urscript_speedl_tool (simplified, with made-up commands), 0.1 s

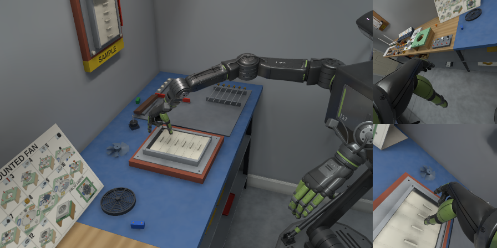R -135 835 1190, 7 100 -3, -94 8 34, 52, tips 15 2 126, 21 95 127, 5 43 93, -10 40 65, -21 39 59. L 305 685 635, 0 100 0, 95 0 32, 96, tips 15 12 123, 21 -106 124, 4 -106 125, -13 -107 122, -28 -104 102. Base. Camera 1744, -2 56 83, 100 3 0

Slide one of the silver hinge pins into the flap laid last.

right: speedl(in_tool([0.000, 0.000, 0.000, 0.00, 0.00, 0.00]), a=5)
right: rq_move(64)
right: set_thumb([0.000, 0.000, 0.000])
right: set_index([-0.012, -0.002, 0.007])
right: set_middle([0.000, -0.009, -0.006])
right: set_ring([0.000, 0.000, 0.000])
right: set_little([0.000, 0.000, 0.000])
left: speedl(in_tool([0.000, 0.000, 0.000, 0.00, 0.00, 0.00]), a=5)
left: rq_move(0)
left: set_thumb([0.000, 0.000, 0.000])
left: set_index([0.000, 0.000, 0.000])
left: set_middle([0.000, 0.000, 0.000])
left: set_ring([0.000, 0.000, 0.000])
left: set_little([0.000, 0.000, 0.000])
set_base([0.000, 0.000, 0.00])
